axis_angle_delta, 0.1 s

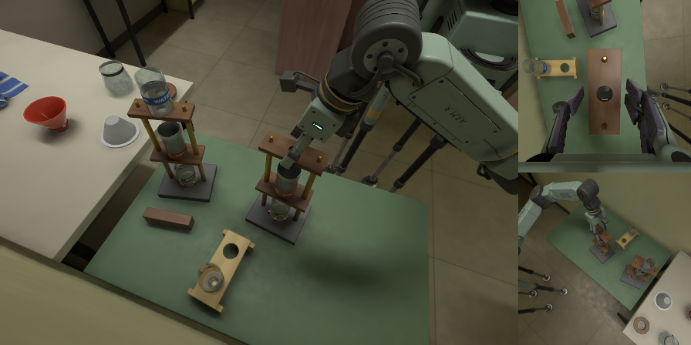R 626 -383 1091, -5 -27 -96, -98 17 0, 65. Base. Camera 948 -372 1476, -53 -14 -84, -30 95 4

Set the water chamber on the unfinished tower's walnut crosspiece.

position: 0.3 1.0 0.6; rotation: -0.79 0.49 0.37 0.1
base: 0.0 0.0 0.0
